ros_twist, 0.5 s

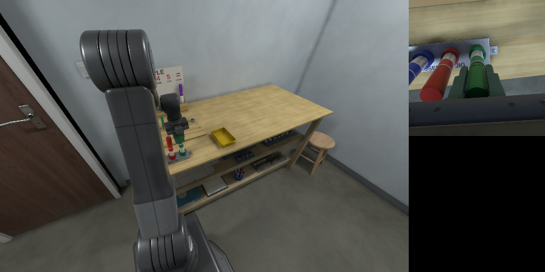R 485 -191 943, 0 -6 -100, -2 -100 6, 26. Base. Camera -93 -40 1471, 68 -35 -65, -46 -89 0

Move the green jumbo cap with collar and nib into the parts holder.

twist: {linear: {x: -0.001, y: -0.012, z: 0.023}, angular: {x: 0.11, y: -0.01, z: 0.00}}
gripper: {position: 0.001}
cmd_vel: {linear: {x: 0.000, y: 0.000}, angular: {z: 0.000}}
